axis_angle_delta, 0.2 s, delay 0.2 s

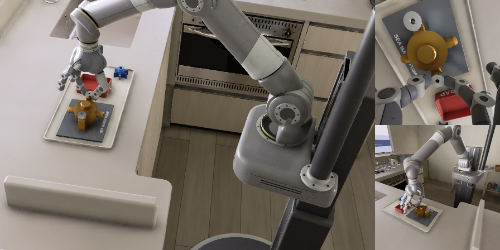R 695 -63 88, 0 0 -100, 98 -21 0, 18, tips 0 -22 175, 30 94 176, 0 19 178, -30 94 176. Camera 109 1155 1150, 15 -74 -66, -95 -29 11

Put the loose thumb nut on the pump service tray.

position: 0.0 0.1 0.2; rotation: 0.00 0.00 1.00 50.6; gripper: 0.4; thumb: 0.0 2.2 -0.9; index: 0.0 0.0 0.0; middle: 0.0 -3.4 -1.7; ring: 0.0 0.0 0.0
